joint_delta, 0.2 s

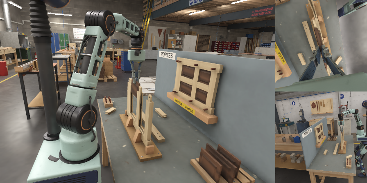R joints -46 19 3 78 -4 86 -40, 360 355 341, 0 -7 -100, -100 0 0, 7. Torso joints 325. Base. Camera 71 -552 564, 30 91 -30, 95 -30 4

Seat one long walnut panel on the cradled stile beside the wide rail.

R483507478569506422499493 B500500500
